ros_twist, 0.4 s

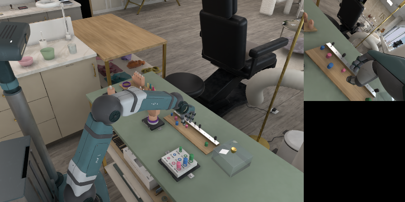R 620 255 76, 3 1 -100, 92 39 4, 23, tips 15 28 125, 24 65 125, 6 66 126. Camera 160 -538 870, 26 76 -59, 94 -33 -1

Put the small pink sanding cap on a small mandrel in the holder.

twist: {linear: {x: 0.020, y: 0.038, z: -0.046}, angular: {x: 0.00, y: 0.00, z: 0.04}}
gripper: {position: 0.022}
thumb: {thumb_x: 0.000, thumb_y: 0.000, thumb_z: 0.000}
index: {index_x: 0.000, index_y: 0.000, index_z: 0.000}
middle: {middle_x: 0.000, middle_y: 0.000, middle_z: 0.000}
